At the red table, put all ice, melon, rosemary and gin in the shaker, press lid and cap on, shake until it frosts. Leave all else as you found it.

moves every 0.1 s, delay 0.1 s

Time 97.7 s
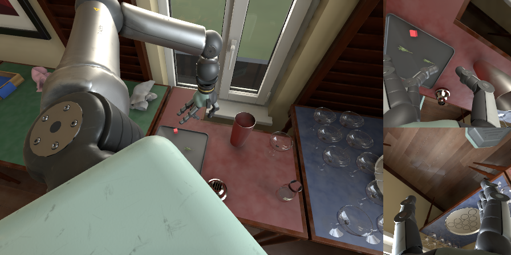C553 R655600180499600500440500580126t500425645i523574647m500574647r477574647e596506139 L509648375500600500599500516034t500526645i523398630m500475646r477400632e443545364 E552553

Re502500502 L451535509500508500500e465521488
L452534509501508500500
L458529508501506500500r500497497
L467523506500505500500
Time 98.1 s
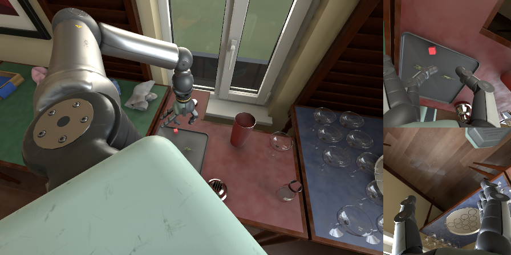C553 R655600180499600500440500580126t500425645i523574647m500574647r477574647e596506139 L492662379500600500600500506034t500526645i523398629m500475646r477399631e432552360 E552553

L475517504500504500500
L483511502
L491506501501501500500
hold
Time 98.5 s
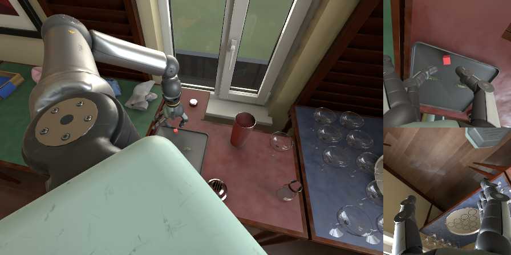C553 R655600180499600500440500580126t500425645i523574647m500574647r477574647e597506139 L482669381500600500600500501034t500526645i523398629m500475646r477400631e426554357 E552553

L499499499
hold
L500501499500498500500t500497499m500501500r500498498
L500513499500491500500t500494499m500504500
L499524499500485500500t500494500
